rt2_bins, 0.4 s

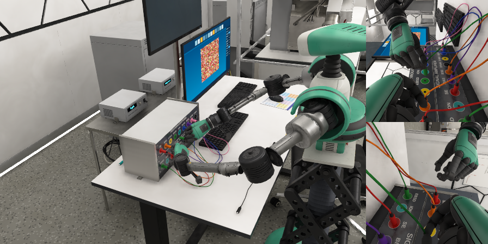R 618 86 149, 83 0 -56, 6 99 9, 0, tips 17 39 107, 19 52 108, 7 45 63, -11 43 56, -22 42 51. L 608 243 145, 78 -25 -57, 10 95 -29, 8, tips 18 -30 106, 18 -64 108, 6 -43 74, -10 -40 66, -22 -39 60. Base. Camera -37 1357 1031, 41 -78 -48, -90 -43 -6

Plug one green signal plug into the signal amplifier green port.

0 137 130 130 128 128 128 255 128 128 128 128 128 128 128 128 128 128 128 128 128 128 128 128 128 128 128 128 128 232 128 128 128 128 128 128 128 128 128 128 128 128 128 128 128 128 128 128
